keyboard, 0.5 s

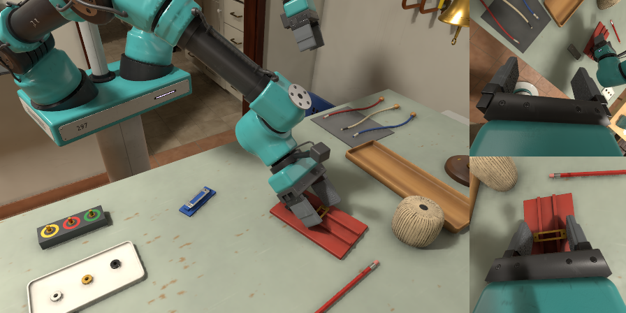R 162 454 426, 59 61 -54, -68 0 -74, 60. L 187 269 797, 35 83 -44, -41 -29 -86, 94. Camera 1289, 0 61 79, 100 0 0

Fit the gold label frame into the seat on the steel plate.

R> a1 r20 w13 e1 x3
